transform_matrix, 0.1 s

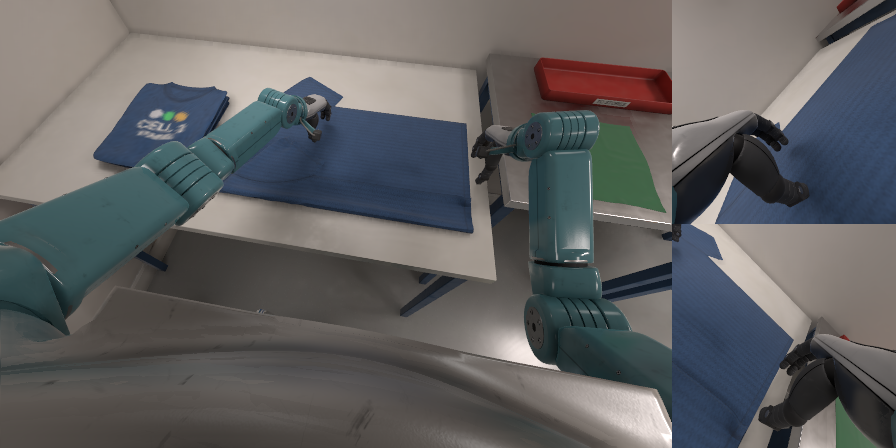R 578 -245 103, 0 0 -100, 100 0 0, 63, tips 15 8 124, 21 86 126, 4 86 126. L 706 163 35, 22 -6 -97, -94 25 -23, 62, tips 15 -8 124, 21 -85 125, 4 -86 125. Base. Camera 123 11 585, 45 8 -89, 18 -98 0
right matrix: -0.002 1.000 -0.002 0.578 1.000 0.002 -0.002 -0.245 -0.002 -0.002 -1.000 0.103; gripper: 0.063; thumb: 0.015 0.008 0.124; index: 0.021 0.086 0.126; middle: 0.004 0.086 0.126
left matrix: -0.259 -0.940 0.221 0.706 -0.966 0.252 -0.062 0.163 0.003 -0.229 -0.973 0.035; gripper: 0.062; thumb: 0.015 -0.008 0.124; index: 0.021 -0.085 0.125; middle: 0.004 -0.086 0.125
base: 0.000 0.000 0.000

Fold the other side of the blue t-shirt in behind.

right matrix: -0.002 1.000 -0.002 0.578 1.000 0.002 -0.001 -0.245 -0.001 -0.002 -1.000 0.103; index: 0.021 0.087 0.125; middle: 0.004 0.086 0.125
left matrix: -0.259 -0.939 0.227 0.712 -0.966 0.252 -0.060 0.161 0.000 -0.234 -0.972 0.042; index: 0.021 -0.086 0.125
